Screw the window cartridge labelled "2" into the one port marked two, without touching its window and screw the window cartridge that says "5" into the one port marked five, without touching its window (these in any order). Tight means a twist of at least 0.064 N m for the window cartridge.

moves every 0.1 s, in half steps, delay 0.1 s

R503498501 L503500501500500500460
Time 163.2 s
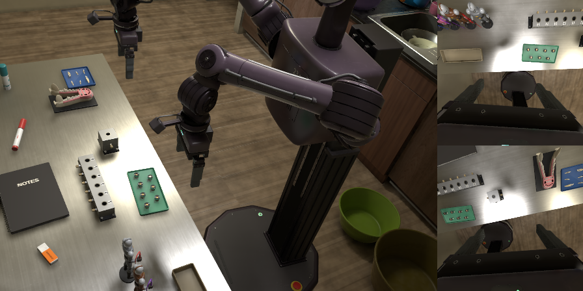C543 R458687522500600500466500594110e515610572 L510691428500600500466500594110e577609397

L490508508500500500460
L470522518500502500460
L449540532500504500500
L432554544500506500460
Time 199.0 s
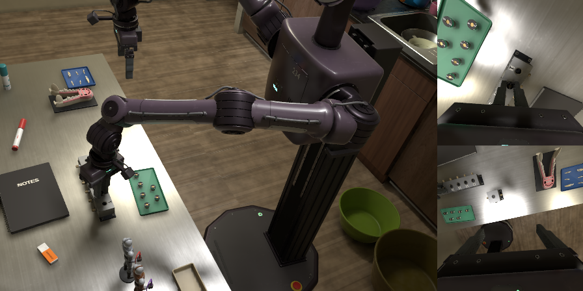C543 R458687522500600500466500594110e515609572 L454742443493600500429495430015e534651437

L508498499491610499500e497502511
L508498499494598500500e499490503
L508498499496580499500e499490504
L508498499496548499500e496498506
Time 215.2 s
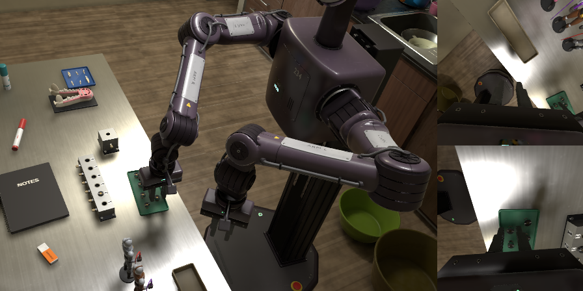C543 R493746448496600508410500456025e510644509 L534717400500600500404500527025e602629377

R501498504500500500475
hold
hold
hold
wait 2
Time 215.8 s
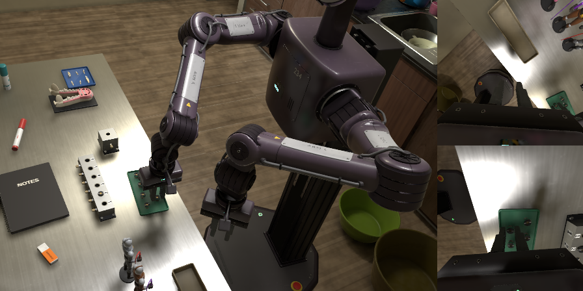C543 R493746448496600508410500456015e510644510 L534717400500600500404500527025e602629377

R503500501
hold
hold
hold
R501480504
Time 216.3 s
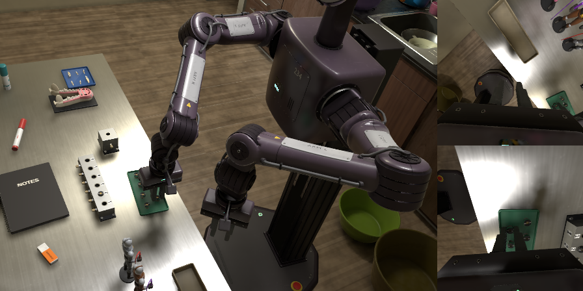C543 R493746448496600508410500456014e510644509 L534717400500600500404500527025e602629377

R497462505500494500500
R469460515500468500500
R437470527500438500500e492480520
R414476533500420500500e486492526
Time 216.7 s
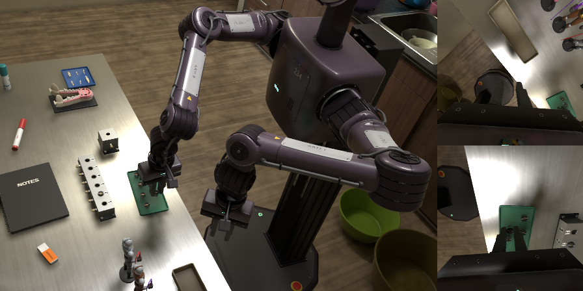C543 R488740450495600507420500441014e509639513 L534717400500600500404500527025e602629377

R406482536500412500500e484498528
R405484536498408501500e485502524
R405488536499406503500
R405490536499406503500e491508511
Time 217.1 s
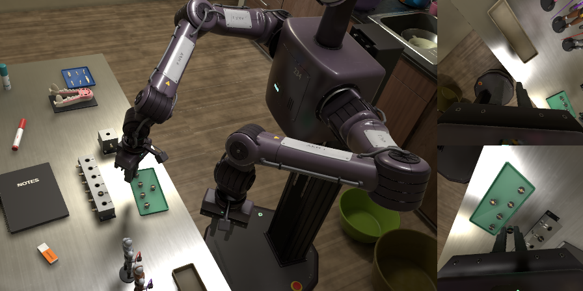C543 R466736458492600502475500403014e506638519 L534717400500600500404500527025e602629377

R406492536500410500500e492524503
R418500534500420500500e494534496
R437502525499434503500e496540493
R458504518501454502500e499540485
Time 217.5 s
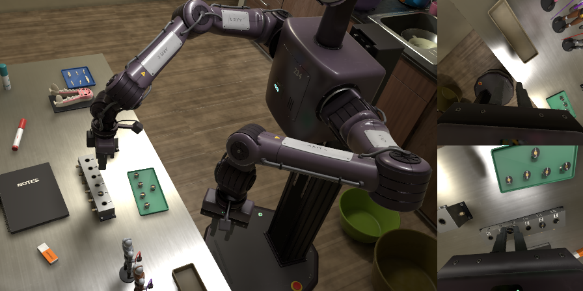C543 R447736465492600497539500408014e504643520 L534717400500600500404500527025e602629377

R475506513500472500500e504536480
R490510508500486500500e503526484
R500512506e501524489
R504510505
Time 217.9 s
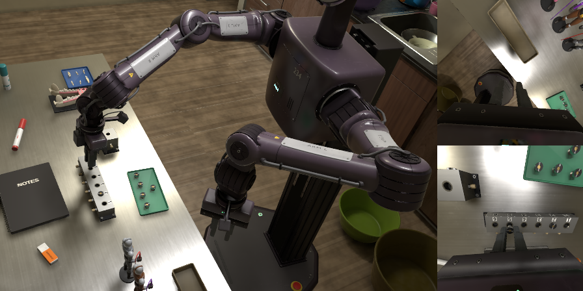C543 R441737466493600495555500417014e504647518 L534717400500600500404500527025e602629376

hold
hold
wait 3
R506498504
hold
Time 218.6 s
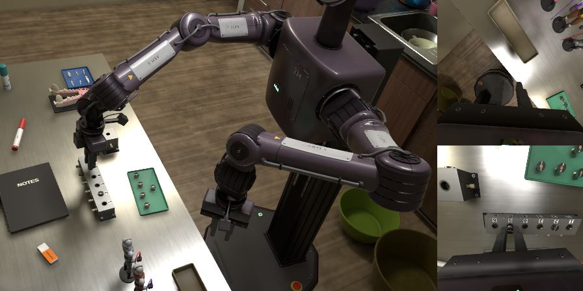C543 R441739466493600495555500417014e504649518 L534717400500600500404500527025e602629377

hold
R504498505
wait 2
R504500505
R502504506
R501506504e503518489
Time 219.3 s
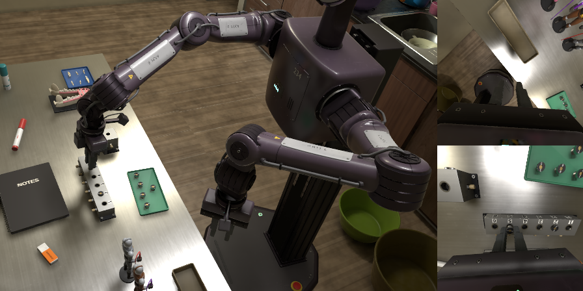C543 R442739466493600495555500417014e504649518 L534717400500600500404500527025e602629377

R503506503e504522488
R506506504e501516491
R504504505e503514491
R506502504e503512491
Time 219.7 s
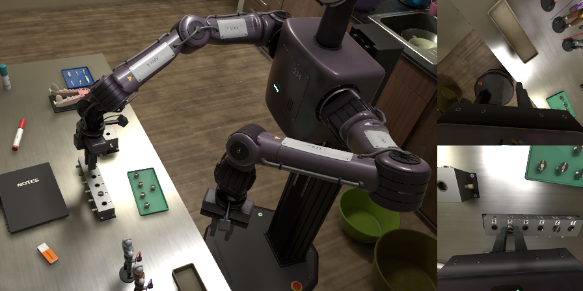C543 R441740466493600495555500417015e504651518 L534717400500600500404500527025e602629377

Re501508491
hold
hold
R504502505497532499500
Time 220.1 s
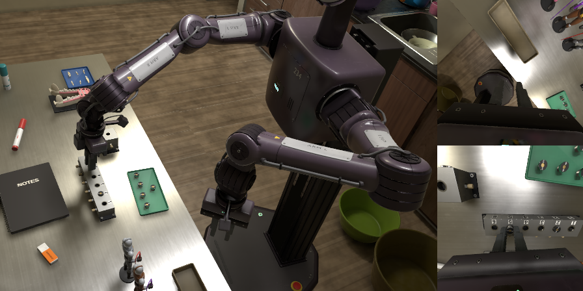C543 R441740466493600495555500417015e504651518 L534717400500600500404500527025e602629377

R504502505495568497500
R504502505492592496500
R504502505492608494500
R506502504489612493500
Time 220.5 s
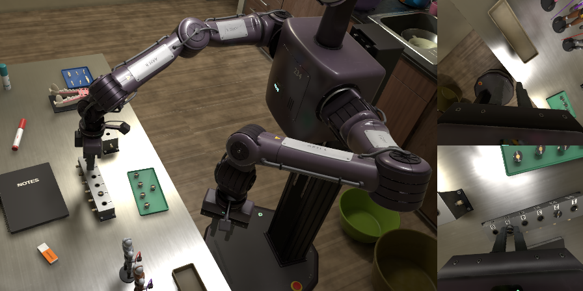C543 R441740467492600495503496400015e505655516 L534717400500600500404500527025e602629377

R506502504490612495500e506518492
R506502504490614495500e504510492
R506500504490614495500e502508493
R506500504490612495500e503508495
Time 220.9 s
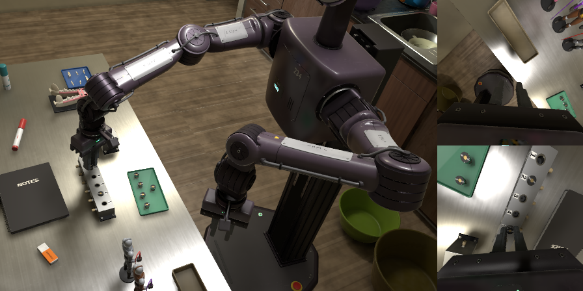C543 R441741467492600495434492426015e505657515 L534717400500600500404500527025e602629377

R506500504492612494500e506502494
R506500504492612494500e506502494
R506500504490612495500e503510495
R506500504490612495500e501508496
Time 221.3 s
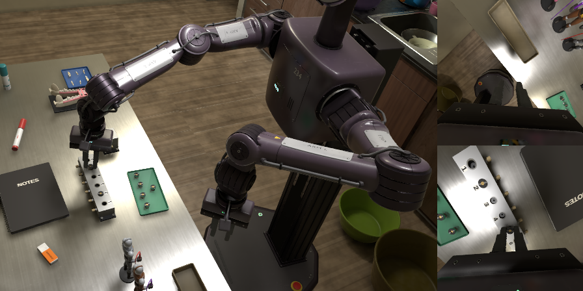C543 R441741467492600496401493514015e505658515 L534717400500600500404500527025e602629377

R506500504492610494500e502500493
R506500504492610494500e504504492
R506498504490610495500e503508495 L501498502
R504498505490598495500e503508495
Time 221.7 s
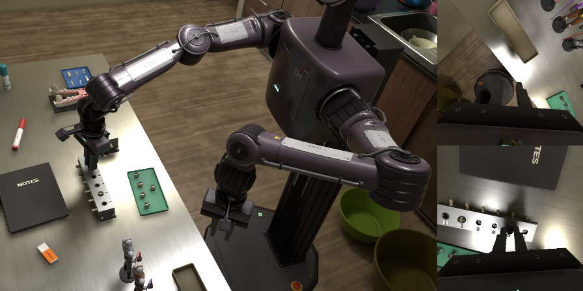C543 R442741467492600496447499585015e505658515 L534717400500600500404500527025e602629377

R504498505492580496500e507508489
R504498505495546497500
R504498505497514499500
R504498505498502501500
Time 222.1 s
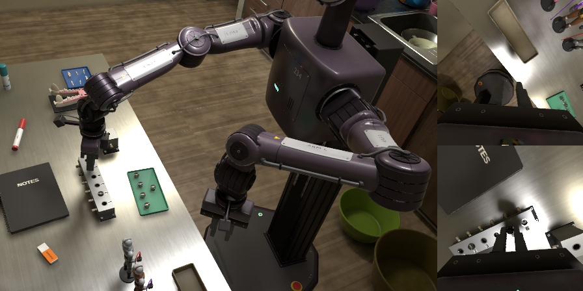C543 R442741467493600495492504600015e506658514 L534717400500600500404500527025e602629377

hold
hold
R504498505500500500510
R504498505500500500508
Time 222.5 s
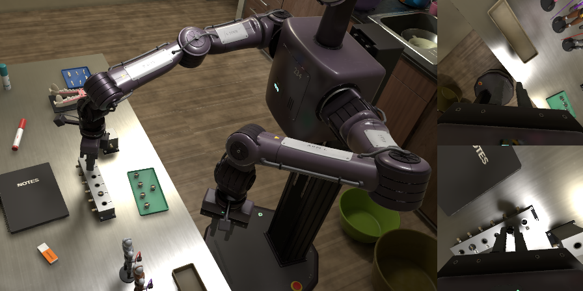C543 R442741467493600495493504600015e506658514 L534717400500600500404500527025e602629377

hold
hold
hold
hold
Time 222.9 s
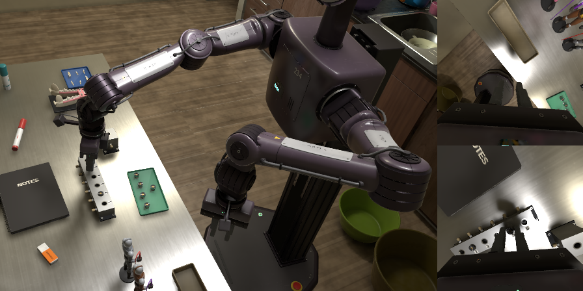C543 R441741467493600496493504600023e507659513 L534717400500600500404500527025e602629377

R508498504498494501500
R508498504501470502500
R506498506504444505500
R506498506506418504500e492482513
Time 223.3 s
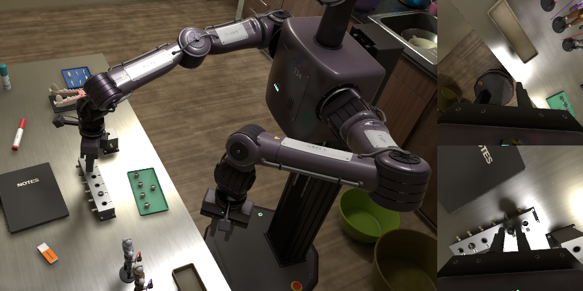C543 R441741466493600495476503597023e505657515 L534717400500600500404500527025e602629377

R504498507508398504500
R504498507508392506500
R506498504506390506500
R506498504508390506500e503496495
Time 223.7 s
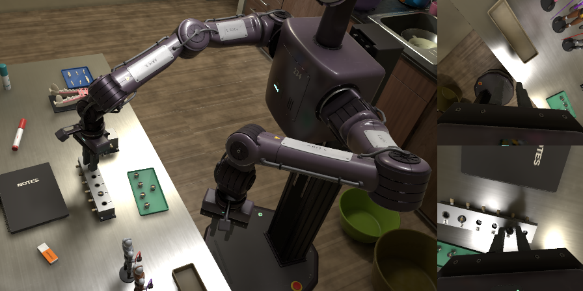C543 R441741466493600495415496553023e504651518 L534717400500600500404500527025e602629377

R504498505508390506500e505506490
R503500503508390506500e505510490
R502498506508390506500e503508495 Le492494503
R504498505508390506500e504506492
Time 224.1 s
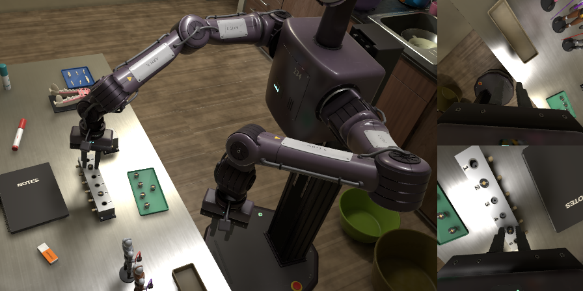C543 R442741467493600495405492470023e504651518 L534717400500600500404500526025e602629377

R504498505506390506500e501508496
R506498504506390506500e501510496
R504498505508390506500e503508491 Le494498502
R504500505508390506500e506512492
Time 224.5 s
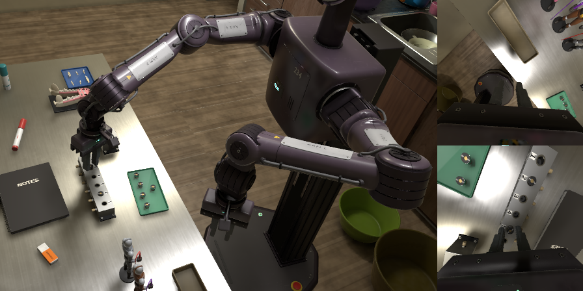C543 R442741467493600495461492408023e504651518 L534717400500600500404500527025e602628377

R503498503508390506500
R501498504508390506500e505502490
R504498505508390506500e505510490
R504498505506390506500e501510496
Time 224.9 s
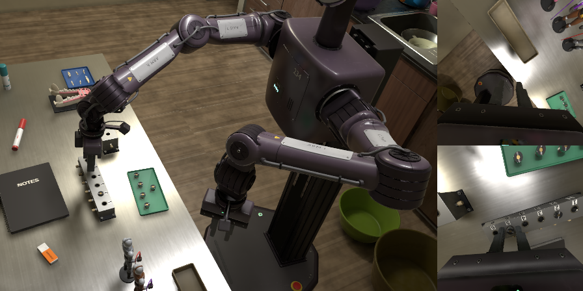C543 R441741467493600495544499410023e504651518 L534717400500600500404500527025e602629377

R504498505506390506500e503508495 Le492496503
R504500505508388506500e504508492
R503498503508388506500e505506490
R505498503508390506500e503506491
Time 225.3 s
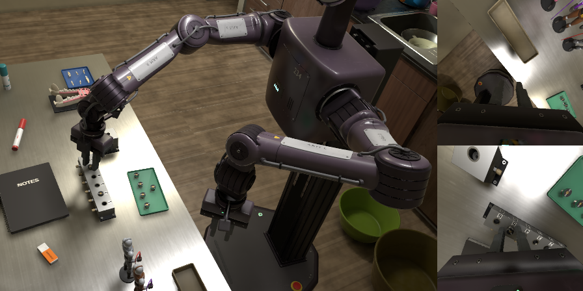C543 R441741467493600495593505465023e503651519 L534717400500600500404500526025e602628377

R506500504508390506500e504508492
R504498505508390506500
R502496506508392506500
R504498505506408504500
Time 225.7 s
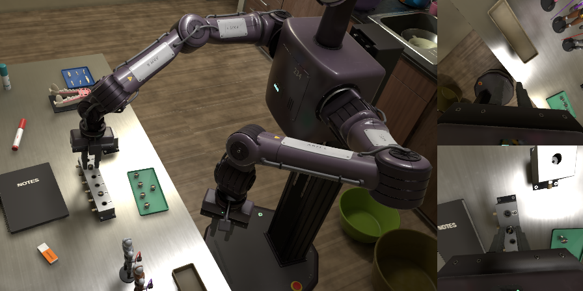C543 R442741466492600495587509548023e504650519 L534717400500600500404500527025e602628377

R505498503505432503500
R503498503503462501500
hold
hold
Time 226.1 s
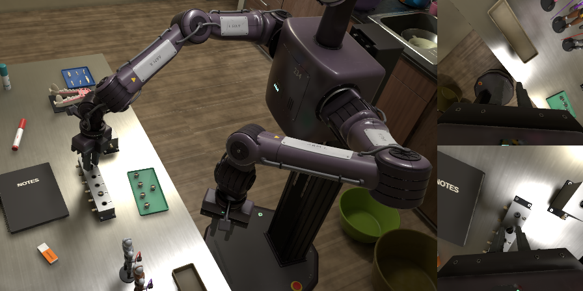C543 R442741467493600495550508586023e504645519 L534717400500600500404500527025e602628377

hold
R502500506500500500477
hold
R503498503
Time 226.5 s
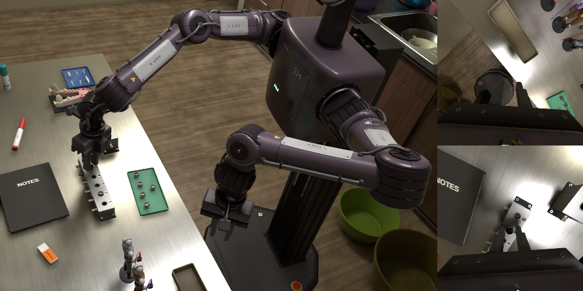C543 R442741467493600495550508586023e504646519 L534717400500600500404500527025e602628377

hold
hold
hold
hold
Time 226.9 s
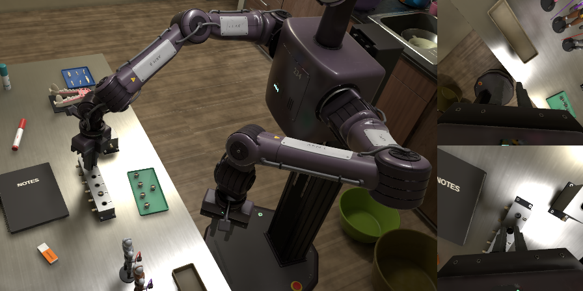C543 R441741467493600495550508586015e504646519 L534717400500600500404500527025e602628377

hold
R504498505499516498500e499522492
R504498505497544497500
R503500503495572497500
R503500503492594496500
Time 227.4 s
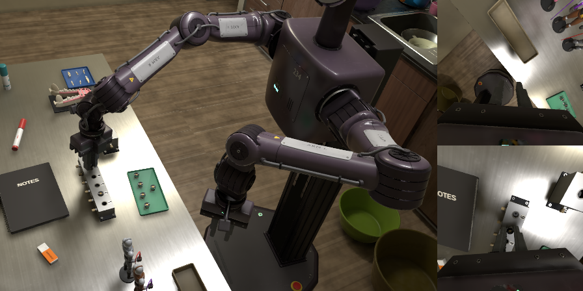C543 R441741467493600496575508566015e504649518 L534717400500600500404500527025e602628377

R503500503490606495500
R503500503490610495500
R503500503492610494500
R504500505492610494500
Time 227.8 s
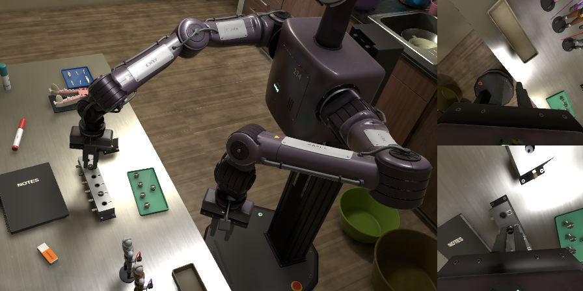C543 R441741467493600495599506488015e505655516 L534717400500600500404500527025e602628377

R504500505492610496500
R504500505492610496500e507510489
R504500505490610495500e501504497
R504500505490610495500e504506499
